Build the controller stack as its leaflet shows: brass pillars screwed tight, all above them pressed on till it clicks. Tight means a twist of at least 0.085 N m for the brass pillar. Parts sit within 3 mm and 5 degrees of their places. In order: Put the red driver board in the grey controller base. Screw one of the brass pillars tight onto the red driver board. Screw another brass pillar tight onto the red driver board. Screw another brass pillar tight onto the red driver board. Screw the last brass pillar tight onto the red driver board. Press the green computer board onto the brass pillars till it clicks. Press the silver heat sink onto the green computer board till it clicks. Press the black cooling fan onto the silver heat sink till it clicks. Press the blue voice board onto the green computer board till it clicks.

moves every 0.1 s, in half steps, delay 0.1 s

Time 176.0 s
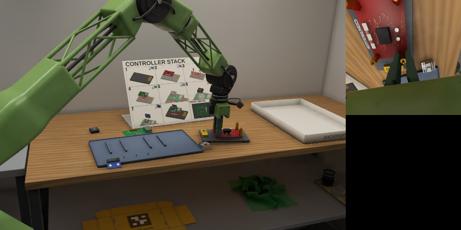C519 R547636588500600500515500401013e480504523

R500500500500580500500
R500500500500580500500
R500500500498580500500
R500500500498580500500
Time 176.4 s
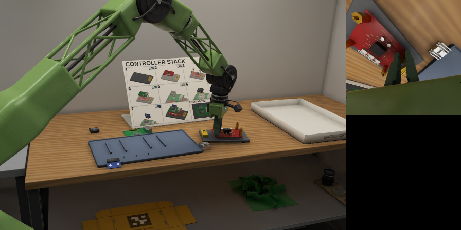C519 R547636588500600500455500411013e480504523

R500500500500580500500
R500500500500580500500
R500500500500580500500
R500500500500580500500
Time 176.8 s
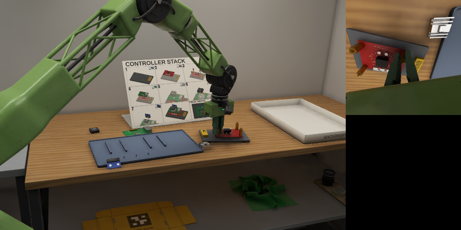C519 R547636588500600500412500453013e480504523

R500500500500580500500
R500500500500580500500
R500500500500580500500
R500500500498580500500
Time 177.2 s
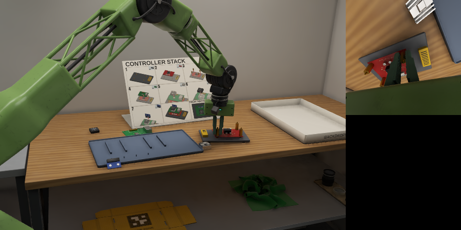C519 R547636588500600500401500513012e480504523

R500500500498580500500
R500500500500580500500
R500500500500582500500
R500500500500582500500
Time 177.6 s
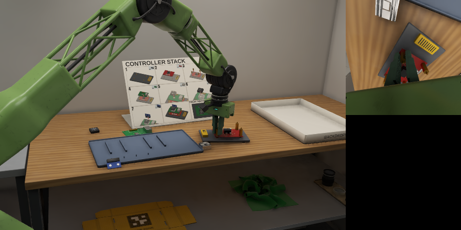C519 R547636588500600500427500568012e480504523

R500500500500580500500
R500500500500580500500
R500500500500580500500
R500500500500580500500
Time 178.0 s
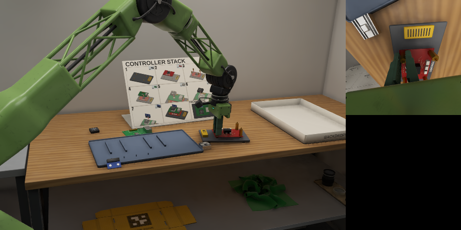C519 R547636588500600500481500598012e480504523

R500500500500580500500
R500500500500580500500
R500500500498580500500
R500500500498580500500
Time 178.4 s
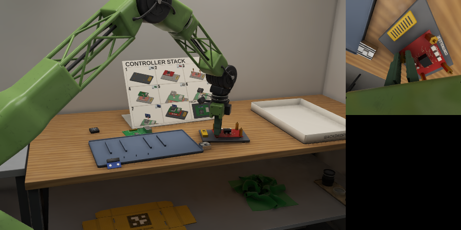C519 R547636588500600500541500591012e480504523

R500500500500580500500
R500500500500580500500
R500500500500580500500
R500500500500580500500
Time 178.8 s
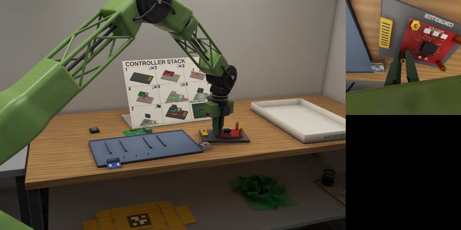C519 R547636588500600500586500550012e480504523

R500500500498580500500
R500500500498580500500
R500500500500580500500
R500500500500580500500
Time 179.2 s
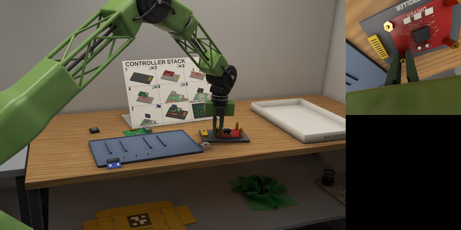C519 R547636588500600500600500491013e480504523

R500500500500580500500
R500500500500570500500
R500500500500540500500
hold
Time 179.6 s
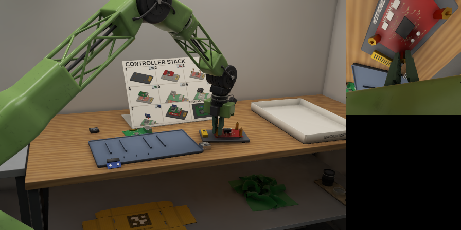C519 R547636588500600500581500441012e480504523

hold
R500500500500494500514
R500500500500482500508
R500500500500456500500
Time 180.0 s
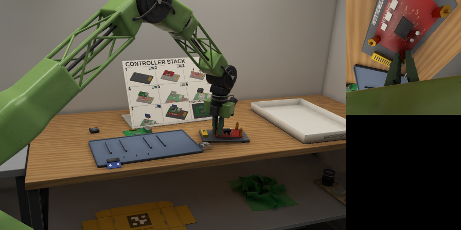C519 R547636588500600500582500442016e480504523

R500500500500432500500
R500500500500422500500
R500500500500420500500
R500500500500420500500
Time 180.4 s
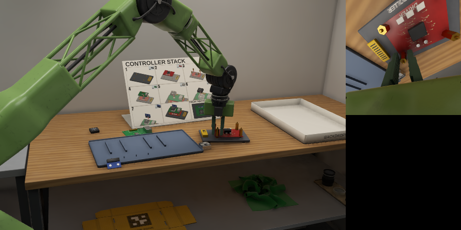C519 R547636588500600500599500490021e480504523

R500500500500420500500
R500500500500420500500
R500500500500422500500
R500500500500422500500
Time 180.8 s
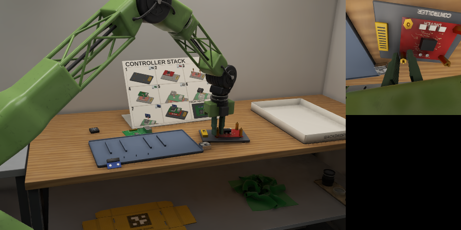C519 R547636588500600500587500549021e480504523

R500500500500420500500
R500500500500420500500
R500500500500420502500
R500500500500420502500
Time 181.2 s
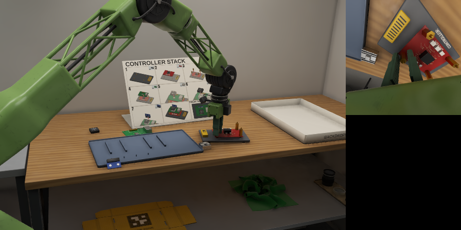C519 R547636588500600500543500590021e479504523

R500500500500420500500
R500498500500420500500
R500500500500420500500
R500500500500420500500
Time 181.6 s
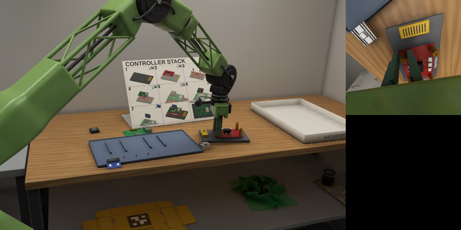C519 R547636588500600499483501598021e479504523

R500500500500422500500
R500500500500422500500
R500500498500420500500
R500500500500420502500
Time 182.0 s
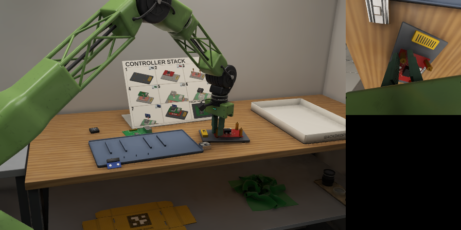C519 R547636588500600500429500571021e479504523

R500500500500420502500
R500502500500420500500
R500498500502420500500
R500500500500420500500
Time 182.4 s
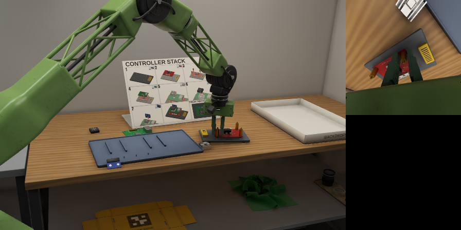C519 R547636588500600500401500516021e480504523

R500500500500420500500
R498500500500420500500
R500500500500422500500
R500500500500422500500
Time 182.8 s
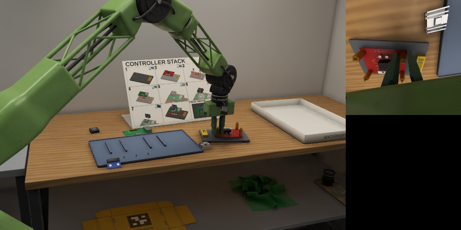C519 R547636588500600500410500456021e479504523

R500500500500420500500
R500500500500420500500
R500500500500420500500
R500500500500420500500
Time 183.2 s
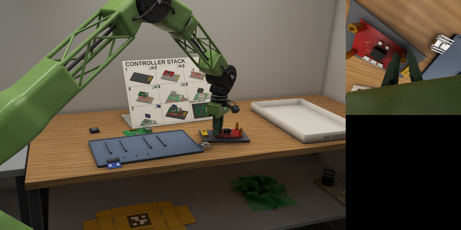C519 R547636588500600500452500412021e479504523

R500500500500436500500
R500500500500468500500
hold
hold
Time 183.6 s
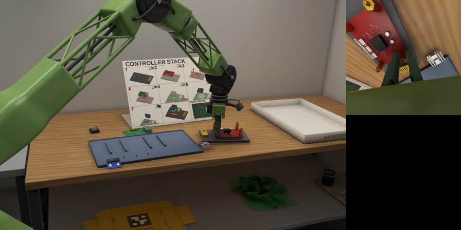C519 R547636588500600500487500401021e479504523

hold
R500500500500506500486
R500500500500518500500
R500500500500544500500
R500500500500568500500
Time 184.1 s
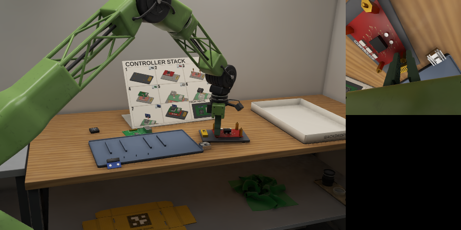C519 R547636588500600500481500402013e479504523

R500500500500578500500
R500500500500580500500
R500500500500580500500
R500500500500580500500
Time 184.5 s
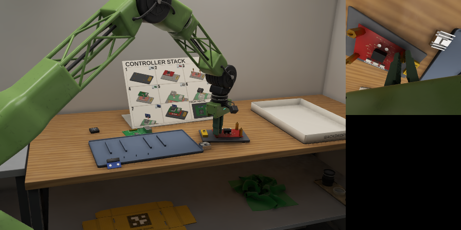C519 R547636588500600500431500427012e479504523

R500500500500578500500
R500500498500578500500
R500500498500580500500
R500500498500580500500
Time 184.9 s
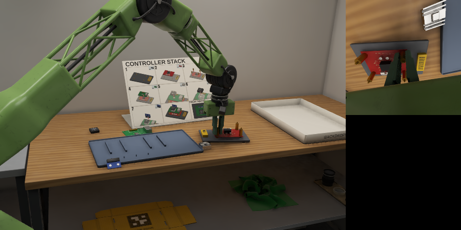C519 R547636588500600500402500480012e480504523

R500500500500580500500
R500500500500580500500
R500500500500580500500
R500500498500580500500
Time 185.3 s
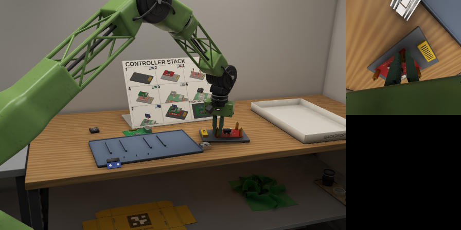C519 R547636588500600500409500540012e480504523

R500500498498580500500
R498500498498580500500
R498500500500578500500
R498500500500578500500
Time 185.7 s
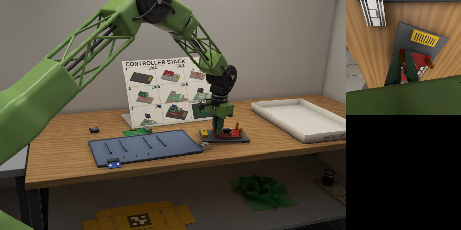C519 R547636588500600500449500586012e480504523

R500500500500580500500
R500500500500580500500
R500500500500580500500
R498500500500580500500
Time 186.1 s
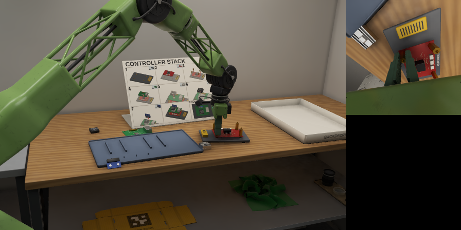C519 R547636588500600500507500600012e480504523

R498500500500580500500
R500500500500580500500
R500500500498580500500
R500500500498580500500
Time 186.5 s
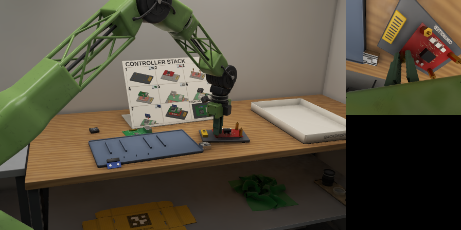C519 R547636588500600500564500577012e480504523

R500500500500578500500
R500500500500578500500
R500500500500580500500
R500500500500580500500
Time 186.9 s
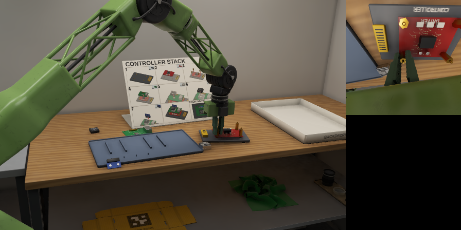C519 R547636588500600500596500527012e480504523

R500500500500580500500
R500500500500580500500
R500498500500580500500
R500498500500564500500
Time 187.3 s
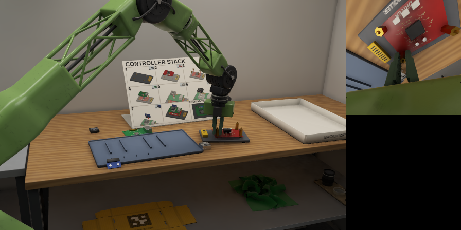C519 R547636588500600500594500466012e480504523

R500498500500532500500
hold
hold
hold
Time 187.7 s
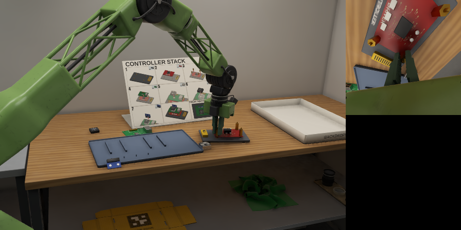C519 R547636588500600500580500440012e480504523

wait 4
R500496500500494500514
R500496500500482500508
R500496500500456500500
R500500500500432500500
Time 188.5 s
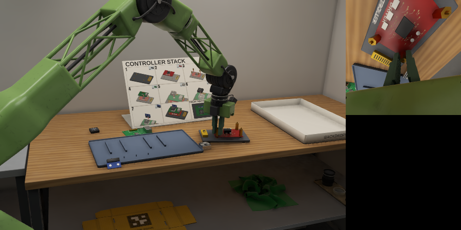C519 R547635588500600500583500445019e479504523

R500502500500422500500
R500500500500420500500
R500500500500420500500
R500500500500420500500
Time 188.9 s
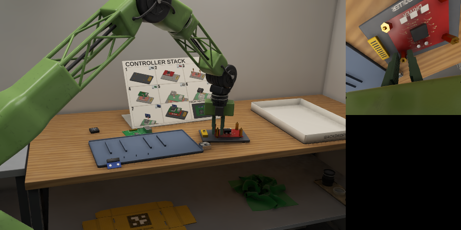C519 R547635588500600500600500498021e479504523

R500500500500422500500
R500500500500422500500
R500500500500420500500
R500500500500420500500
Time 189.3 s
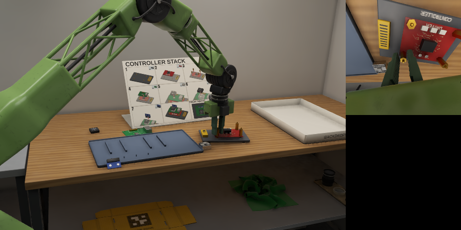C519 R547635588500600500583500556021e479504523

R500500500500420500500
R500500500500420500500
R500500500500420500500
R500500500500420502500
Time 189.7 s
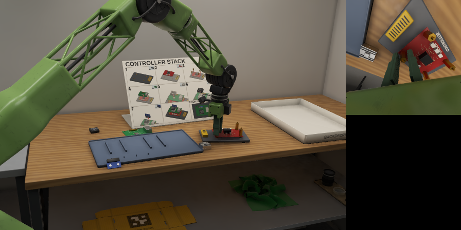C519 R547635588500600500535500594021e479504523

R500500500500420502500
R500502500500420500500
R500500500500420500500
R500500500500422500500
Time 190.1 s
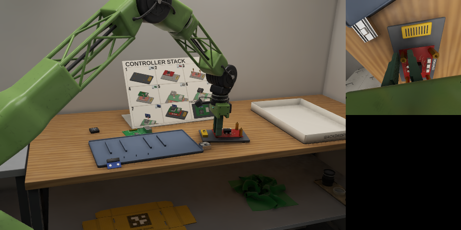C519 R547635588500600500474500597021e480504523

R500500500500422500500
R500500500500420500500
R500500500500420500500
R500500500500420500500
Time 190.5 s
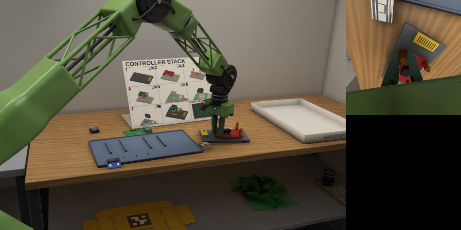C519 R547635588500600500423500564021e479504523

R500500500500420500500
R500500500500420500500
R500500500500420500500
R500500500500420500500
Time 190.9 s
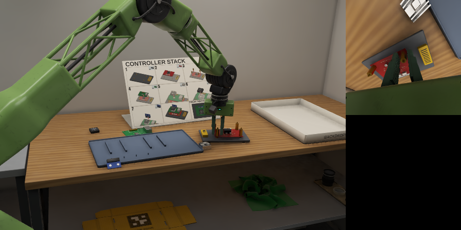C519 R547635588500600500400500508021e479504523

R500500500500420500500
R500500500500420502500
R500500500500422502500
R500500500500422500500
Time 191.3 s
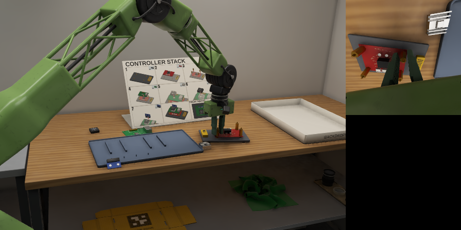C519 R547635588500600500414499448021e479504523

R500500500502420500500
R500500500502420500500
R500500498500420500500
R500500500500436500500
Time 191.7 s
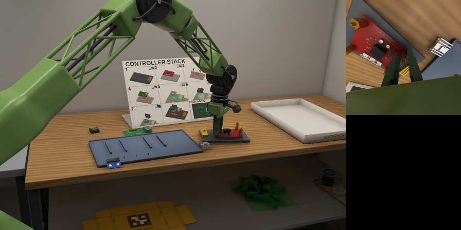C519 R547636588499600500459500409021e480504523

R500500500500468500500
hold
hold
hold
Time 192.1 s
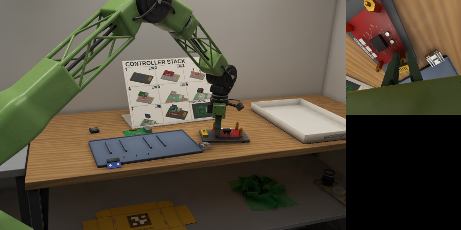C519 R547635588500600500488500401021e480504523

hold
hold
R500502500
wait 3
R500500500500506500486
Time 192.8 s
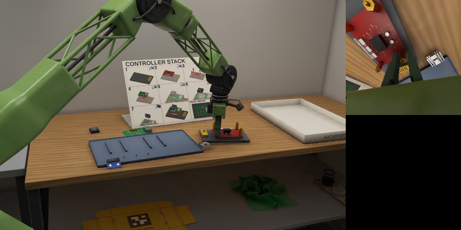C519 R547636588500600500488500401021e480504523

R500500500500518500500
R500500500500544500500
R500500500500568500500
R500500500500578500500
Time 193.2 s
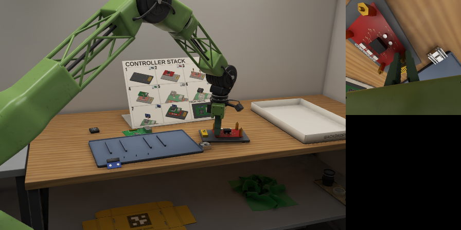C519 R547636588500600500471500404013e480504523

R500500500500580500500
R500500500500580500500
R500500500498578500500
R500500500498578500500
